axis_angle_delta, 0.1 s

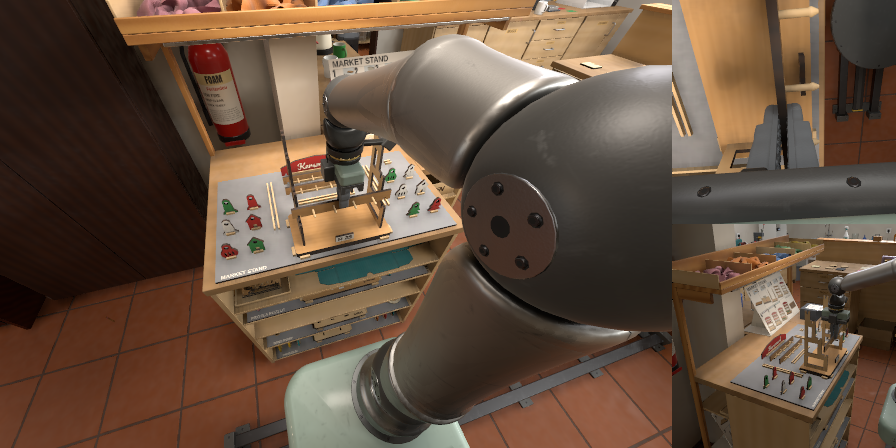R 396 0 148, 0 0 -100, -100 -1 0, 5. Base. Camera 7 129 551, 62 -18 -76, -28 -96 0

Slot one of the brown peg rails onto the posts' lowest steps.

position: 0.1 0.0 -1.2; rotation: 0.98 0.09 -0.18 0.3; gripper: 0.0
base: 0.0 0.0 0.0
